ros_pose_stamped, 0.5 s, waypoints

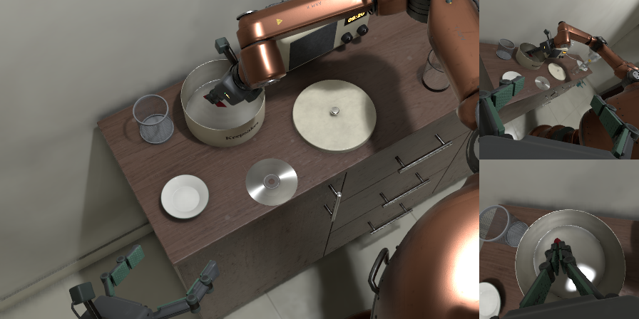R 629 -445 74, 49 -18 -85, -34 -94 0, 3. L 533 23 337, -23 -89 -39, -92 7 38, 138. Camera 322 265 1255, 16 -42 -89, -96 -27 -4
right_pose: {position: {x: 0.6289, y: -0.4452, z: 0.0744}, orientation: {x: 0.948, y: -0.165, z: 0.269, w: 0.046}}
right_gripper: {position: 0.0029}
left_pose: {position: {x: 0.5326, y: 0.0233, z: 0.3374}, orientation: {x: 0.640, y: -0.533, z: 0.238, w: 0.499}}
left_gripper: {position: 0.1380}

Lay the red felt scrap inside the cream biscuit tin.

right_pose: {position: {x: 0.6285, y: -0.4460, z: 0.0302}, orientation: {x: 0.947, y: -0.164, z: 0.271, w: 0.047}}
right_gripper: {position: 0.0450}
left_pose: {position: {x: 0.5325, y: 0.0236, z: 0.3374}, orientation: {x: 0.640, y: -0.533, z: 0.239, w: 0.499}}
